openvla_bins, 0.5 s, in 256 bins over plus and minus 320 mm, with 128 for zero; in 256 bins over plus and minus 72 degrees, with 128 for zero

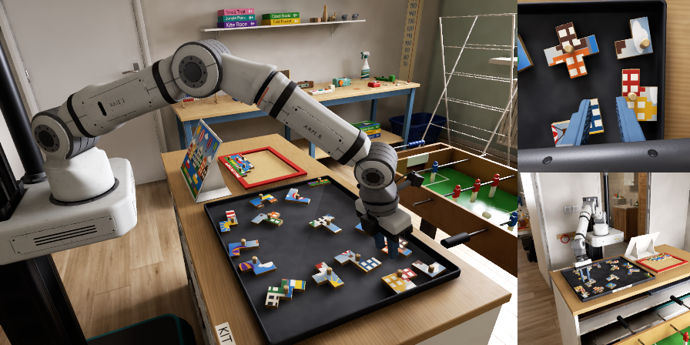R 284 167 715, 29 81 51, 43 37 -82, 28. Base. Camera 536, -5 -90 -42

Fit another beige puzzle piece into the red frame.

134 135 120 129 134 129 65 128 128 128
